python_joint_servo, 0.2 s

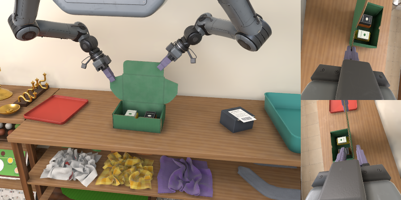R joints 28 38 -43 96 -68 -8 27, 428 -89 1146, 1 67 -74, 100 0 1, 35. L joints 26 38 -43 82 -68 -12 15, 428 161 1058, -2 -55 -84, -100 0 3, 3. Torso joints 755. Base. Camera -789 -244 1544, 89 15 -43, 17 -98 1
right.servo_j([0.484, 0.668, -0.748, 1.677, -1.182, -0.145, 0.469])
right.gripper.move(0.035)
left.servo_j([0.449, 0.657, -0.753, 1.430, -1.195, -0.208, 0.253])
left.gripper.move(0.003)
torso.move(0.755)
base.move(0.000, 0.000, 0.000)

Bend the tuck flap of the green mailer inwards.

right.gripper.move(0.000)
left.gripper.move(0.000)
